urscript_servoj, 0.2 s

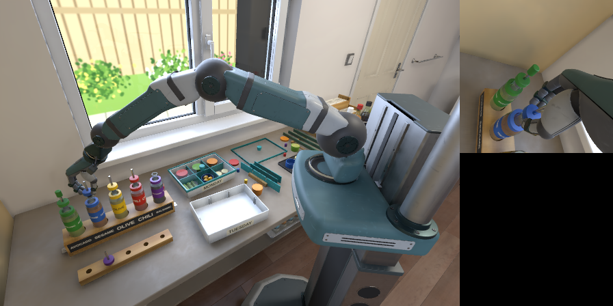R joints 0 63 61 19 0, 807 21 998, 0 0 -100, 100 1 0, 25, tips 15 28 124, 21 67 125, 4 68 125. Torso joints 768. Base. Camera 281 555 1518, 9 -84 -53, -99 -11 2
servoj([-0.0078, 1.0976, 1.0649, 0.3343, -0.0031])
rq_move(190)
set_thumb([0.015, 0.028, 0.124])
set_index([0.021, 0.067, 0.125])
set_middle([0.004, 0.068, 0.125])
set_torso([0.768])
set_base([0.000, 0.000, 0.0000])

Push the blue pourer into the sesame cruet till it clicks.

servoj([-0.0088, 1.1108, 1.0620, 0.3226, 0.0033])
rq_move(231)
set_thumb([0.016, 0.039, 0.121])
set_index([0.020, 0.060, 0.123])
set_middle([0.004, 0.064, 0.123])
